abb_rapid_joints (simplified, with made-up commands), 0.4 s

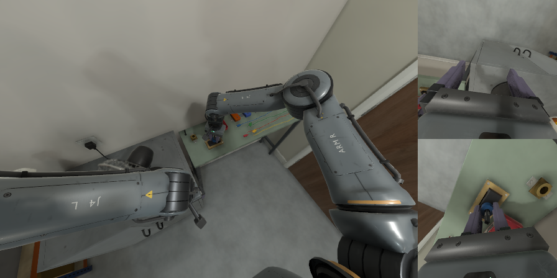R joints 100 24 -133 77 -54 18 -168, 574 -238 44, 0 0 -100, 74 67 0, 27. L joints 126 -1 -127 123 -41 13 -152, 321 5 136, 0 0 -100, 0 100 0, 94. Torso joints 494. Camera 221 -30 714, 47 -23 -85, -44 -90 0
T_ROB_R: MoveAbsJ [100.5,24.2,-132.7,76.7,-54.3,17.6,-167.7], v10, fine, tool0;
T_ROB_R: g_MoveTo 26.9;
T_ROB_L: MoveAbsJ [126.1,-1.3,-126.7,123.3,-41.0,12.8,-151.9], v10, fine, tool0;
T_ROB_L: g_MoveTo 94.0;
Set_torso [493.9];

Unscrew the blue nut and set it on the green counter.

T_ROB_R: MoveAbsJ [100.7,24.3,-132.6,76.8,-54.5,17.7,-167.6], v10, fine, tool0;
T_ROB_R: g_MoveTo 0.5;
